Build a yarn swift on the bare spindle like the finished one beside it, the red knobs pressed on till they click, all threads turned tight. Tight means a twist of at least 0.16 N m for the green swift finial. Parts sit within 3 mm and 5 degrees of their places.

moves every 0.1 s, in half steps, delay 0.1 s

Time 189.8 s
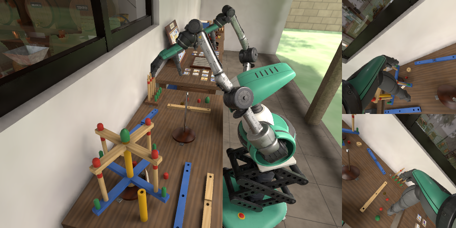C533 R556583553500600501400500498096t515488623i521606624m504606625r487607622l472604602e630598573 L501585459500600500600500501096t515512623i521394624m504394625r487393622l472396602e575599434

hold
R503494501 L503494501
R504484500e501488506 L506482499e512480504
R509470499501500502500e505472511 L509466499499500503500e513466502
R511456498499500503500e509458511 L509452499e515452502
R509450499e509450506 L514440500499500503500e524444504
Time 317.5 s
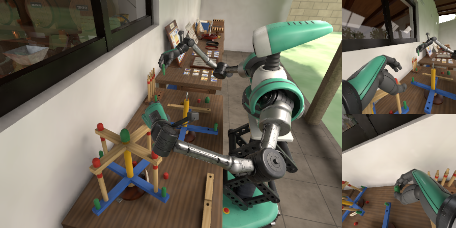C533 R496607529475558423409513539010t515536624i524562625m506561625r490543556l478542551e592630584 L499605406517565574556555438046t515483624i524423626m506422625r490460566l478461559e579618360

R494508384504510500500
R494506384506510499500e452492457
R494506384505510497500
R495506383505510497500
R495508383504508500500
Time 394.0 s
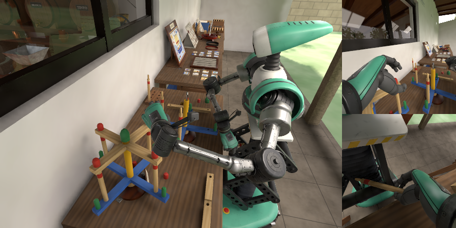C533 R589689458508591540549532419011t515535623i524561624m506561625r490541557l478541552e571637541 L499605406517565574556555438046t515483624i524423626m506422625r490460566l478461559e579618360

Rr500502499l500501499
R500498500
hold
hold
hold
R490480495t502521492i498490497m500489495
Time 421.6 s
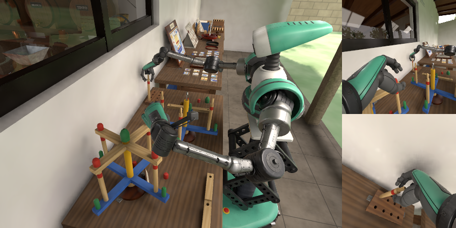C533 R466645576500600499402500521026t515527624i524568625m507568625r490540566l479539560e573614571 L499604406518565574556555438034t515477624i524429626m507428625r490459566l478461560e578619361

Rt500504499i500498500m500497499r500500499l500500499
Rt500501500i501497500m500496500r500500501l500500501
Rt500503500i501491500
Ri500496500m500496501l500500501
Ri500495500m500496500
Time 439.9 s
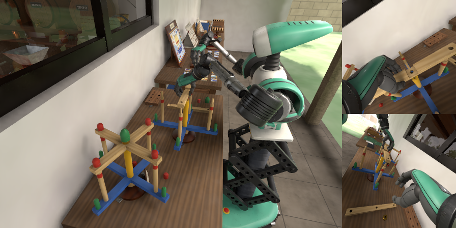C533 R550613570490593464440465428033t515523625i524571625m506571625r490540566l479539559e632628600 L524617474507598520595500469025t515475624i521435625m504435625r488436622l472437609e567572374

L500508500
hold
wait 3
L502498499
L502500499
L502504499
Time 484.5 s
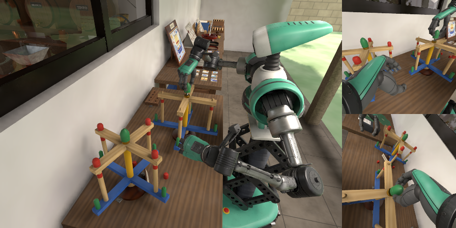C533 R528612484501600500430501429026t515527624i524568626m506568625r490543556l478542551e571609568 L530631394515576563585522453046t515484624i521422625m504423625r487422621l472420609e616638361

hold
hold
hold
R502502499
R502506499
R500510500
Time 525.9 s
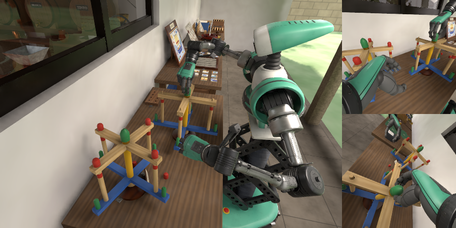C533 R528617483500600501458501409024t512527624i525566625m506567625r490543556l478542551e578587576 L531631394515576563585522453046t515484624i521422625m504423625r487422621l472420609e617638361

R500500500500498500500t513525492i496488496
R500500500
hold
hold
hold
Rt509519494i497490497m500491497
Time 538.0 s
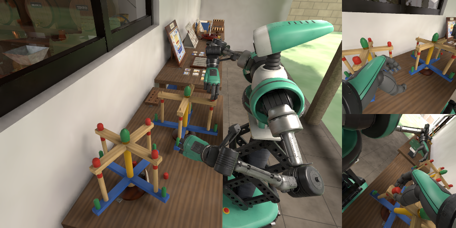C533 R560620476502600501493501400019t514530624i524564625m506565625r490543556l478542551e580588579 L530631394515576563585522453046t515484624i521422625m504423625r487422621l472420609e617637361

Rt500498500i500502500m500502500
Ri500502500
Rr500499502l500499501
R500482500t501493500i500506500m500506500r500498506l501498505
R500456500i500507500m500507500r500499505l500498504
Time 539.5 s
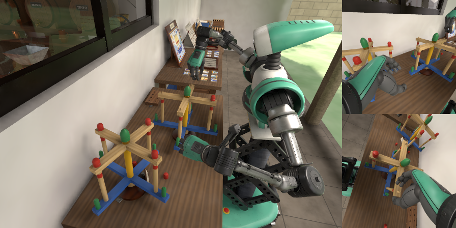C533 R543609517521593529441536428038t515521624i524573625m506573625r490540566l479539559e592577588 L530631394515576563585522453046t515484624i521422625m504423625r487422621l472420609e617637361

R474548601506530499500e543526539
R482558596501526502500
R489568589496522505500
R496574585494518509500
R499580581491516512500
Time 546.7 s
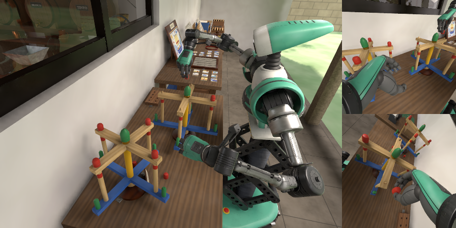C533 R529609520507598518459519411015t515532624i524562625m506563625r490543556l478541551e592581588 L530631394515576563585522453046t515484624i521422625m504423625r487422621l472420609e617637361

R532506473473472505500e517532523
R539536502467478504500e541550543
R533542515473486503500
R519530512484494501500
hold
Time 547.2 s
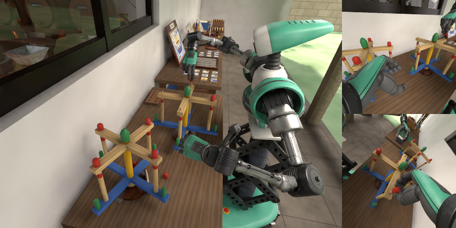C533 R537614517502600497475498403015t515532624i524562625m506563625r490543556l478541551e599589595 L530631394515576563585522453046t515484624i521422625m504423625r487422621l472420609e617637361

hold
hold
hold
hold
R501500502
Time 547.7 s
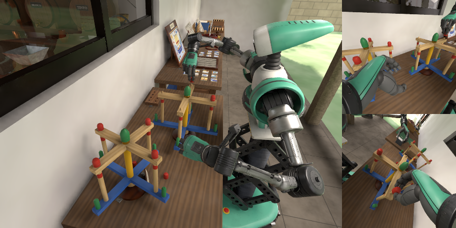C533 R537614517502600497475498403015t515532624i524562625m506563625r490543556l478541551e599589595 L530631394515576563585522453046t515484624i521422625m504423625r487422621l472420609e617637361

R500502504
hold
hold
hold
R501500497
R501504494502500499500
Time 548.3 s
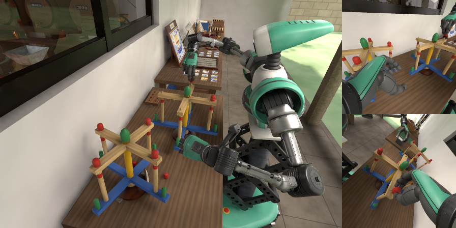C533 R537615517502600497475498403015t515532624i524562625m506563625r490543556l478541551e599590595 L530631394515576563585522453046t515484624i521422625m504423625r487422621l472420609e617637361

R503508493504500500500
R502512496
R502512499
R500512500
R498510501
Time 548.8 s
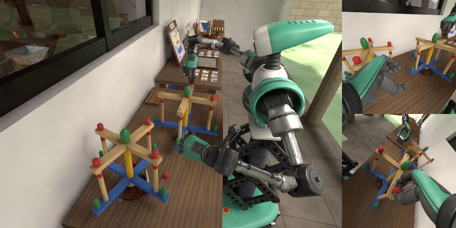C533 R537618516502600499475500403015t515532624i524562625m506563625r490543556l478541551e599590595 L530631394515576563585522453046t515484624i521422625m504423625r487422621l472420609e617637361

R500512500
R500512500
R500510500
hold
hold
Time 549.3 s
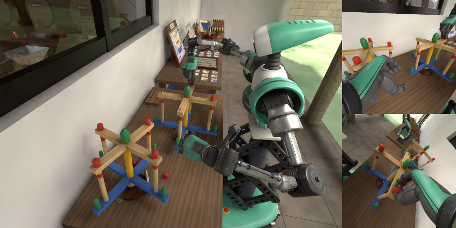C533 R537620516502600499475500403015t515532624i524562625m506563625r490543556l478541551e599591595 L530631394515576563585522453046t515484624i521422625m504423625r487422621l472420609e617637361

hold
hold
hold
R502498499
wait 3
Lt500501500i501498500m500499500
Lt500508501i501490501m500493501r501508498l501503500
Lt500519501i502480501m501484502r502529482l503519496
Lt500525499i502479500m502476501r502537462l506536480
Lt500521497i502482497m502478499r502526454l506537459
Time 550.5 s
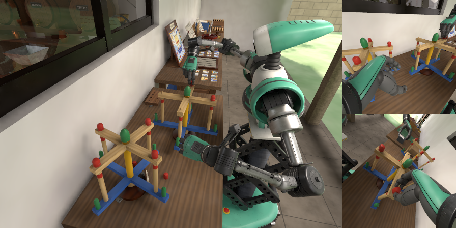C533 R537620516502600499475500403015t515532624i524562625m506563625r490543556l478541551e599591595 L530631394515576563585522453072t515496626i522407627m505412627r489442612l474432608e617637361

Lr501511466l503521457
Ll500505473
Lt500501500r500500496l500500491
Lm500499500r500499495l500499496
hold
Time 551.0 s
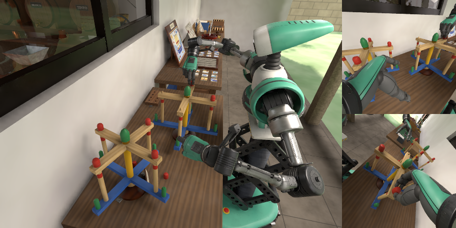C533 R537620516502600499475500403015t515532624i524562625m506563625r490543556l478541551e599591595 L530631394515576563585522453096t515513623i523398626m506394625r490460570l478462563e617637361

Lr500500498l501500498
Rt502516495i498490497m500493497 Lr500500499l501500499
Rt501507498i499496499m500497499
Rt500499500i500501500m500501500
hold
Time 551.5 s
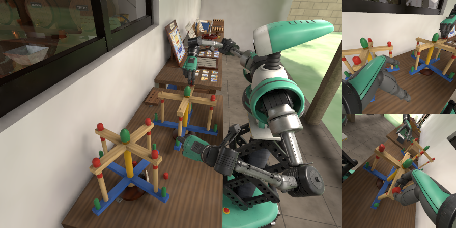C533 R537620516502600499475500403017t515531624i524563625m505563625r490543556l478541551e599591595 L530631394515576563585522453096t515512623i523398626m506394625r490460566l479461560e617637361

Rt500499500i500502500m500502500
Rt500498500i500502500m500502500
Rt500497500i500503500m500503500
hold
Rt500499500i500501500m501500500r500499504l500500503 Lt500499500i500499499m500501500
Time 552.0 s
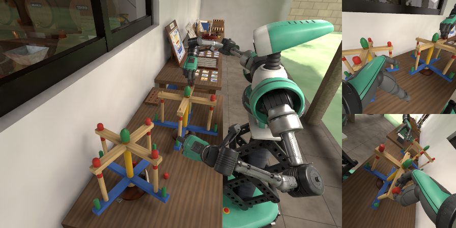C533 R537620516502600499475500403024t514528624i524566625m506567625r490543556l478541551e599591595 L530631394515576563585522453096t515512623i523398626m506394625r490460566l479461560e617637361

R500482500t500494500i500506500m500505500l500499503 L486492508505502504500t500498501
R500460500t501493500i500507500m500506500r500498507l501498506 L467482518512504509500t500488503i500504501m500508501r500500498l500500499
R497440518494502499500m500506500l500499504 L445468529520508513500t500493501i501498499m500503500r500500499l500501500
R494432544488508500500r500500504l500500503 L428460540527512516500t500493501i501500499m500505500r500501500l500500501
R492436571481512500500t500499500r500500502l500500502e542496521 L418454546531514519500t500493499i501503498m500508499r500500501l500500501
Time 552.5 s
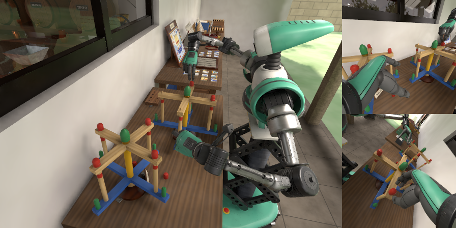C533 R536609520502600495473496404037t515521624i524573625m506573625r490541563l478540557e600589596 L520625400513569571580535452086t515503625i523404627m506399625r490460565l479461559e608635360

R494446589477514500500r500500502 L416452550532514520500t500497499m500512500
R494452600473516503500l501500502 L415454553529512520500t500493499i500503498m500512500e422468499
R494454603474516504500r500500502 L414456556526510519500t500490500i500506499m500512500
R494454600474516504500l501500501 L417460559518504517500t500487500i500511500m500512500e418490523
R493454599474516504500r500499501l500499501 L419464567511498514500t500488500i500512500m500512500e419510536
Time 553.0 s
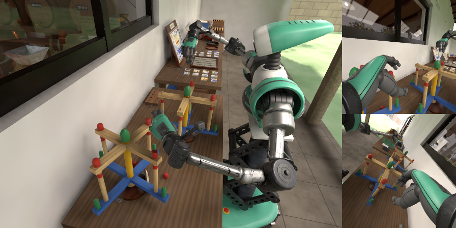C533 R534595546496595470459472413038t515520624i524574625m506573625r490541566l479540559e614592602 L496612416511552584567559455056t515488624i524416626m506419625r490460566l479461560e586629361

R495454598475514506500 L430476577496488509500t500490500i500511500m500505500e441502527
R495458595475514506500 L441488584480476503500t500497500i500505500m500505500e470478505
R498464579480512505500 L462498578467466497500t500498500i500505500m500503500
R499472559484508505500 L480508567460464492500t500501500i500501500m500501500
R500482533492504503500 L494514555458466489500t501491499i499506499m500504499r500500498l500500498
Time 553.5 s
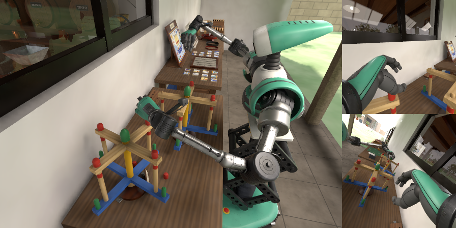C533 R533585566488588454453454425038t515520624i524574625m506573625r490540566l478539560e620594604 L484612434495571570578547458043t515482624i524424626m506425625r490460566l479461560e578621362

R498492513497502502500 L500520549457468487500t500498500i500502500m500501500r500500499l500500499
L500522549455470485500t501492499i500505499m500505499
L500522549455470485500t500502500i500499500m500499500r500500501l501500501
L498522550454472484500
L498522550453474482500m500498501
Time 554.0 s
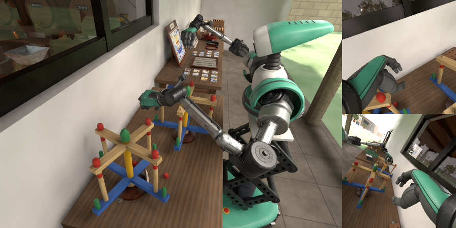C533 R533584566487588454453453425038t515520624i524574625m506573625r490540566l478539560e620594604 L484619444493592539591522465036t515478624i523427625m506427625r490460566l479461560e569615366

L497524552452478480500
L496526550454478479500
L493534545456478478500e426482586
R500500500 L488544533457476480500e439478580
L481556514459472483500
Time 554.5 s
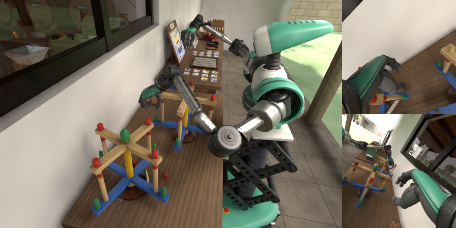C533 R533584566487588454453453425038t515520624i524574625m506573625r490540566l478539560e620594604 L483627454507600499598493482039t515480624i523426625m506426626r490460566l479461560e549613387

L475570497465466486500
L467580478472462494500
L461588461478460499500
L460588447483458503500
L460586443487458506500
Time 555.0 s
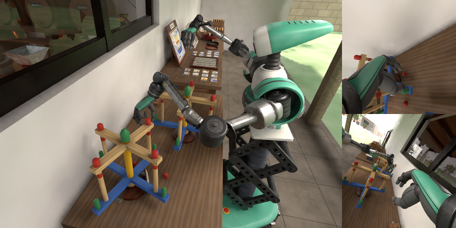C533 R532585566487588454453453425038t515520624i524574625m506573625r490540566l478539560e620594604 L475647447517597480597487519039t515480624i523426625m506426626r490460566l479461560e544616397

L459588441488458507500
L459586441486458508500
L460586443485458507500e492516533
L461582444486460504500
L465568451488466503500
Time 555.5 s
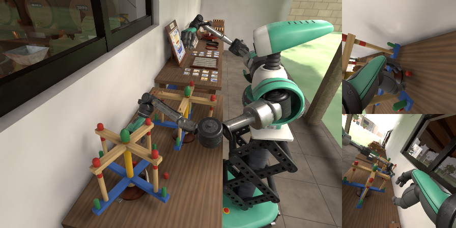C533 R532585566487588454453453425038t515520624i524574625m506573625r490540566l478539560e620594604 L464669431521595475584496555039t515480624i523426625m506426626r490460566l479461560e543621405

L475554464492474503500
L485532479495484503500
L495514492
hold
hold
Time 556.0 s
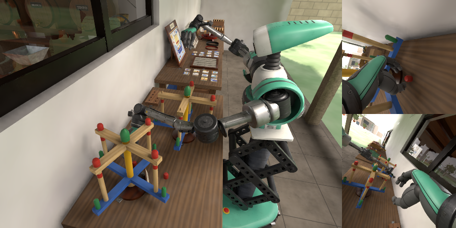C533 R532585566487588454453453425038t515520624i524574625m506573625r490540566l478539560e620594604 L461677426523594474576500565039t515480624i523426625m506426626r490460566l479461560e542623411

L503522498
L507544496t500498501i500502501m500503500
L509552492t500498500i501500500m500502499
L508542490t500491499i500504500m500505499r500500498l500500498
L507526493t500498500i500502500m500501500r500500501l499500500
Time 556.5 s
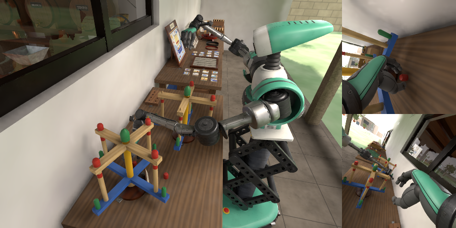C533 R532585566487588454453453425038t515520624i524574625m506573625r490540566l478539560e620594604 L462686424523594473576500565034t515477624i524427625m506429625r490460566l479461559e544626411

Lt500493498i500505499m500504499r500500499l500500499
Lt500503501i500501500m500499501r500500501l500500501
Lt500500501i500502500m500502500
Lt500499501i500503501m500504501
Lt500496500i500504500
Lt500495500i500505500m500505500
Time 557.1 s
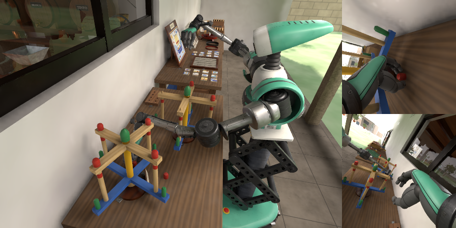C533 R532585566487588454453453425038t515520624i524574625m506573625r490540566l478539560e620594604 L463687424522594474576500565026t515473625i524432626m506433625r490460566l478461560e544627410

Lt500495500i500506500m500505500
Lt500496499i500502499m500502499
Lt500491497i499503499m500505498r500500497l501500498
Lt501487496i499504498m500507497
L500498500m500507497r500500497l501500497
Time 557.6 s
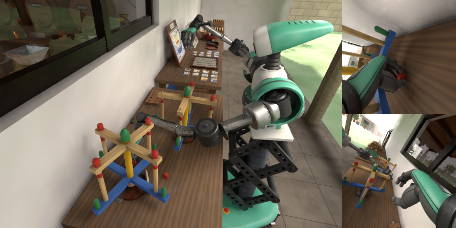C533 R532585566487588454453453425038t515520624i524574625m506573625r490540566l478539560e620594604 L463687424522594474576500565017t516469624i523437625m506436626r490460564l479461558e544627410

L500488500t500488497i500506499m500509497r500500497l501500497
L500476500r500500497
L500470500r500500497l500500498
L502472499m499508497r500500497l500500498
L502482499
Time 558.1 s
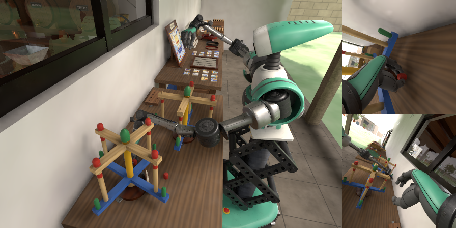C533 R533585566487588454453453425038t515520624i524574625m506573625r490540566l478539560e620594604 L463682424522594474576500565017t516469624i524439625m507437626r490460560l479461554e544625409

Li499504498r500499497l500499498
hold
hold
L501478513501508502500m500506497r499499499l500499499
L504456528502516503500
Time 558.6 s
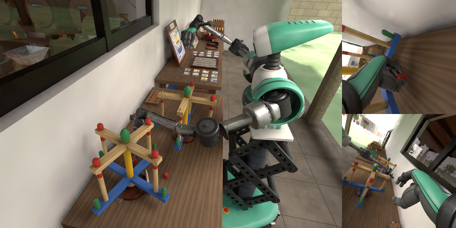C533 R532585566487588454453453425038t515520624i524574625m506573625r490540566l478539560e620594604 L463680425522594473577500563016t516468624i524438624m506438625r490459557l479460552e544625408

L507432541504524507500e502476468
L507418550507530507500r500499499l500499499
L509408556507534507500t500487496i499505499
L510406557507534507500t500488496r500498499
L510406557507534507500t500486496m500507498
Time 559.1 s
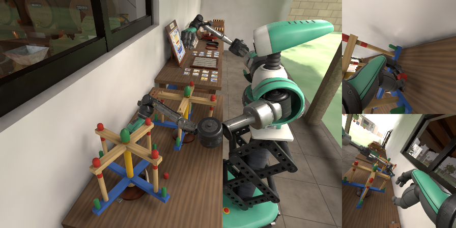C533 R533585566487588454453453425038t515520624i524574625m506573625r490540566l478539560e620594604 L464659438508596474591503541015t516468624i524438625m506437625r490458556l478458551e544619401

L507406557509534506500t501485495i498507498m500508497
L508408559508534505500t501483494i498508497m500509496
L510408557508534505500e493466500
L511410559508536505500
L514410560508538505500
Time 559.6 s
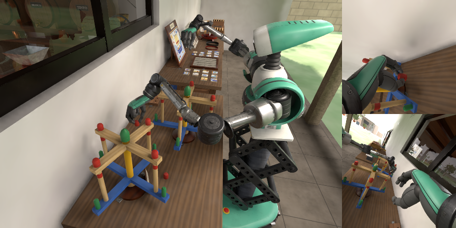C533 R532585566487588454453453425038t515520624i524574625m506573625r490540566l478539560e620594604 L466636454496598480599506511015t516468624i523438625m506438625r490457556l478458551e542611400

L524418565507540503500
L534426570504544502500
L545438573499548503500
L555450577495550503500
L564466576492550503500e496486509
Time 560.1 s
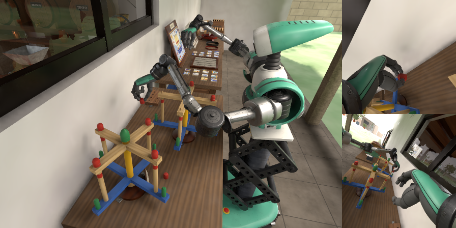C533 R533585566487588454453453425038t515520624i524574625m506573625r490540566l478539560e620594604 L475618472486598485595509471015t516468624i523438625m506438625r490457556l478458551e541606403

L569478573490550504500
L571490569487548506500
L571498564487544506500
L560502550490536506500
L544502536493526504500t500486496i499507498m500507498
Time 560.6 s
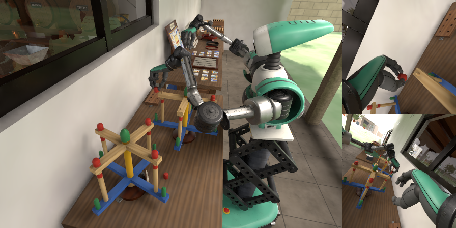C533 R533585566487588454453453425038t515520624i524574625m506573625r490540566l478539560e620594604 L491615488476595482577508437015t516468624i523439625m506438625r490457556l478458551e540605406

L523500518497514502500t499489497i499505499m500505499
L507500507500506500500
L500500500m500506498
Lt501489496
hold
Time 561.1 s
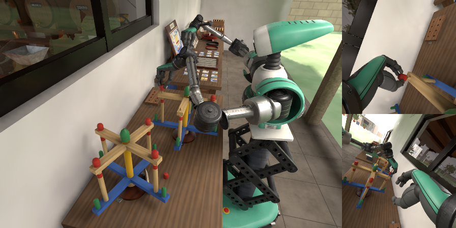C533 R532585566487588454453453425038t515520624i524574625m506573625r490540566l478539560e620594604 L495615492472595483571508430016t514468624i523438625m506437626r490457556l478458551e540606407

hold
hold
L501500497
hold
hold
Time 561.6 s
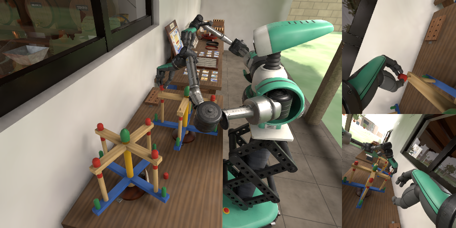C533 R532585566487588454453453425038t515520624i524574625m506573625r490540566l478539560e620594604 L495615492473595483571508430016t514468623i523438625m506437626r490457556l478458551e540606407

hold
L503500501504500502500
L504500502507500507500
L504500502508500509500
L504500502510500508500
L506502501510500508500
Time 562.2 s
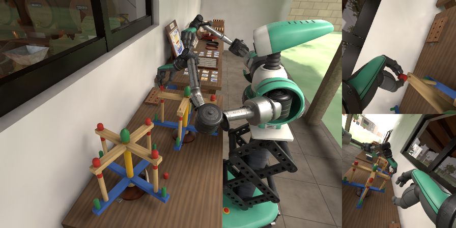C533 R533585566487588454453453425038t515520624i524574625m506573625r490540566l478539560e620594604 L496615492468594487570514430016t514468623i523438625m506437626r490457556l478458551e541608404

L506502501509500506500
L502502499505500504500
L500500500t502490497i499506498m500507497
hold
hold
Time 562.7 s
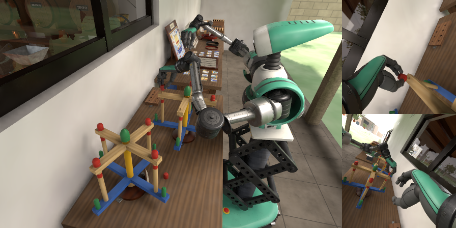C533 R533585566487588454453453425038t515520624i524574625m506573625r490540566l478539560e620594604 L496616493465593492569521431016t515468624i523439625m506437625r490457556l478458551e542609402

L502500499501500502500
L502500499503500505500
L502504499
L502508499
L500512500
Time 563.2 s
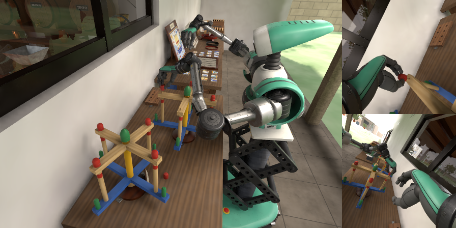C533 R533585566487588454453453425038t515520624i524574625m506573625r490540566l478539560e620594604 L496617493463592493569523431016t515468624i523439625m506438625r490457556l478458551e542610401

L500512500
L500510500
L499510498e502500492
L499514498t501488497
L500512500t501486496i499507497
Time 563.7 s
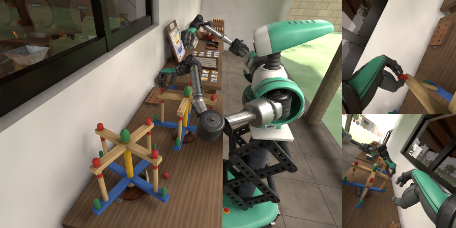C533 R533585566487588454453453425038t515520624i524574625m506573625r490540566l478539560e620594604 L496619492462592494569523431015t515469624i523439625m506438625r490457556l478458551e542611400

L500498500500500500500t501484495i499508497m500507497
Lm500509497
Lt501484495
hold
Lt501490497i500501500
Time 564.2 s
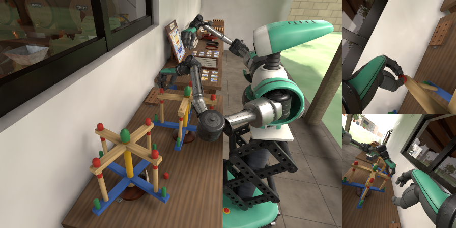C533 R533585566487588454453453425038t515520624i524574625m506573625r490540566l478539560e620594604 L496619493462592494569524431004t516461622i522445622m506439625r490457556l478458551e542611400

Lt501499500i501496502m500504498r500500501l501500501
Lt500506502i501495502m500499500r500501502l501501502
Lr500501503l501501503
hold
L499500498t499507502i501497501m501496502r500502507l500501504
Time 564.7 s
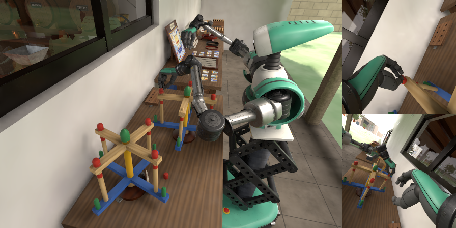C533 R533585566487588454453453425038t515520624i524574625m506573625r490540566l478539560e620594604 L496619493462592494569524431005t516462622i523441624m506443623r490458559l479459554e542611400

L500492500m501495503r500500504
L500490500m501495503r500500504l500500503
L500492500t500502501m500497502r500500502l500500502
Lm499500500r500500502
Lm500501499
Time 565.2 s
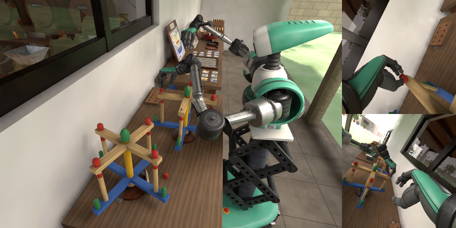C533 R532585566487588454453453425038t515520624i524574625m506573625r490540566l478539560e620594604 L496617492462592494569523431015t515468624i524439625m507437626r490459564l478460558e542610401

Lr500501501l500500501
L502498499503500501500r500501501
L501496497507500500500l501501501
L501494494510500501500
L503494493513500502500
L503496493513500502500
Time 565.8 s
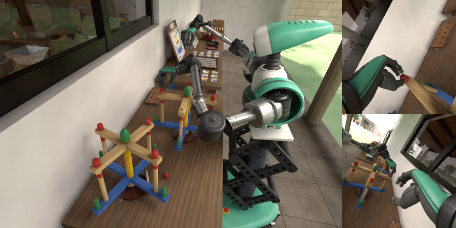C533 R532585566487588454453453425038t515520624i524574625m506573625r490540566l478539560e620594604 L496616492462592498569527433015t515468625i524439625m507438625r490460566l479461559e543611398

L501496494513500502500
L501494494513500502500
L501496494513500502500
L501496494513500502500
L501494494513500502500
